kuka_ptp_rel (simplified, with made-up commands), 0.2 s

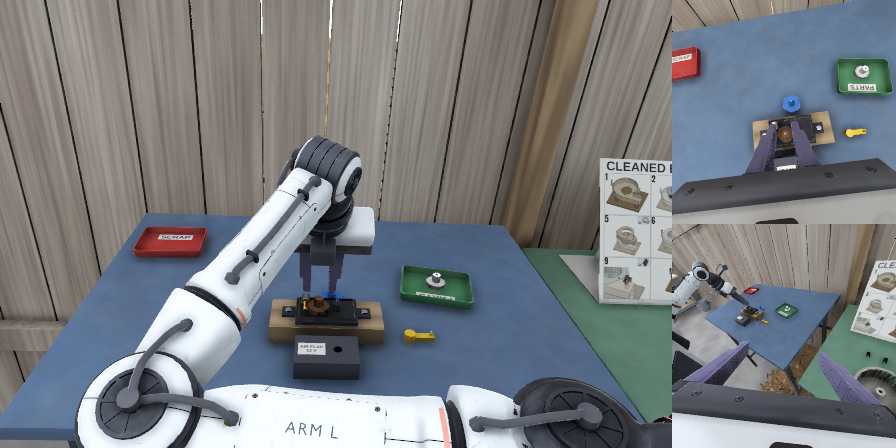R joints 70 40 -18 135 -80 89 45, 334 -54 247, 31 78 -54, 77 -54 -33, 128. L joints 98 109 -73 118 86 -89 -150, 351 550 94, 42 17 -89, 37 -93 0, 27. Torso joints 249. Camera -232 334 520, 84 28 -46, 34 -94 6

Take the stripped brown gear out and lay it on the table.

L: PTP_REL {A1 -1.00, A2 1.06, A3 -1.80, A4 1.02, A5 -0.90, A6 2.65, A7 0.54}
